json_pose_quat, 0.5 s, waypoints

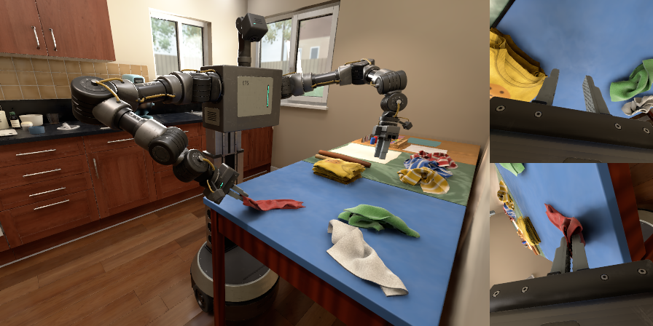R 405 -303 922, 18 76 -62, -14 -60 -79, 6. L 599 260 1002, 2 -17 -99, 65 -75 14, 39. Base. Camera 905 -738 1266, -71 62 -33, 66 75 2
{"right": {"position": [0.405, -0.303, 0.922], "rotation": [0.433, -0.894, 0.101, -0.051], "gripper": 0.006}, "left": {"position": [0.599, 0.260, 1.002], "rotation": [0.083, 0.935, 0.344, -0.020], "gripper": 0.039}, "base": [0.000, 0.000, 0.000]}

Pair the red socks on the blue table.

{"right": {"position": [0.429, -0.210, 0.973], "rotation": [0.161, -0.981, 0.108, -0.021], "gripper": 0.005}, "left": {"position": [0.599, 0.261, 1.001]}}
